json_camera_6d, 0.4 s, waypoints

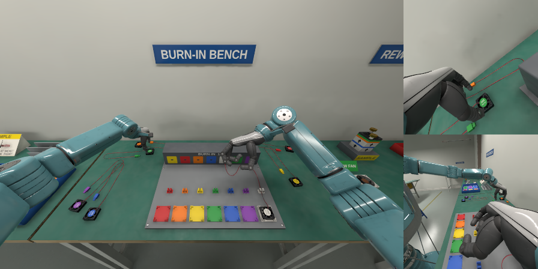R 108 111 432, -26 96 -10, -93 -22 29, 14, tips 18 26 107, 18 67 108, 6 43 74. L -286 54 709, 0 78 62, 11 62 -78, 34, tips 15 -13 124, 15 -80 126, 6 -44 74. Base. Head 0 37. Camera 516, 0 -80 -60
{"right": {"position": [0.108, 0.111, 0.432], "rotation": [-0.251, -0.170, -0.953, -0.932, -0.223, 0.285], "gripper": 0.014, "thumb": [0.018, 0.026, 0.107], "index": [0.018, 0.067, 0.108], "middle": [0.006, 0.043, 0.074]}, "left": {"position": [-0.286, 0.054, 0.709], "rotation": [0.994, -0.068, 0.086, 0.110, 0.621, -0.776], "gripper": 0.034, "thumb": [0.015, -0.013, 0.124], "index": [0.015, -0.080, 0.126], "middle": [0.006, -0.044, 0.074]}, "base": [0.000, 0.000, 0.000], "head": [0.002, 0.643]}

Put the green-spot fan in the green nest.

{"right": {"position": [0.107, 0.112, 0.432], "rotation": [-0.240, -0.344, -0.908, -0.910, -0.246, 0.334], "gripper": 0.014, "thumb": [0.017, 0.026, 0.107], "index": [0.017, 0.068, 0.108], "middle": [0.007, 0.043, 0.073]}, "left": {"position": [-0.285, 0.088, 0.736], "rotation": [0.995, -0.063, 0.080, 0.102, 0.622, -0.777], "gripper": 0.033, "thumb": [0.015, -0.013, 0.125], "index": [0.015, -0.080, 0.126], "middle": [0.006, -0.043, 0.074]}, "base": [0.000, 0.000, 0.000], "head": [0.002, 0.643]}
